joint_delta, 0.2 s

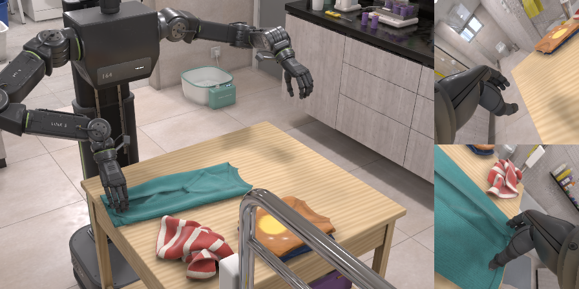R joints 70 57 -95 119 32 -67 82, 494 -207 856, 0 0 -100, 100 -9 0, 81, tips 13 -9 104, 17 85 106, 3 88 106, -10 88 102, -23 87 86. L joints -7 71 19 116 59 -59 21, 500 426 1022, 26 0 -97, -97 0 -26, 40, tips 12 -13 104, 18 -66 105, 3 -66 105, -10 -66 102, -23 -68 92. Torso joints 719. Base. Camera 1723 -670 1776, -73 47 -50, 54 84 -1

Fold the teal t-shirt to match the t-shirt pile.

R497452497491489461539500t500500500i500502499m500500500r500500500l500500500 L501501500500501499500501t500500500i500500500r500500500l500500500 B500500500
